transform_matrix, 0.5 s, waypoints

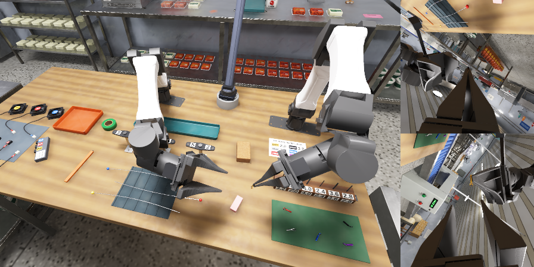R 504 104 172, 6 100 -5, -74 8 67, 44. L 482 192 168, 41 -77 -49, 69 61 -38, 2. Camera 761 161 619, -63 -25 -73, -34 94 -4
right matrix: -0.671 -0.739 0.064 0.504 0.005 0.081 0.997 0.104 -0.742 0.669 -0.051 0.172; gripper: 0.044
left matrix: -0.592 0.693 0.411 0.482 0.180 0.611 -0.771 0.192 -0.785 -0.383 -0.487 0.168; gripper: 0.002

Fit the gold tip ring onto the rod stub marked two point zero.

right matrix: -0.644 -0.764 0.039 0.504 -0.005 0.054 0.999 0.116 -0.765 0.643 -0.039 0.171
left matrix: -0.532 0.751 0.392 0.483 0.204 0.563 -0.801 0.187 -0.822 -0.346 -0.453 0.168; gripper: 0.000
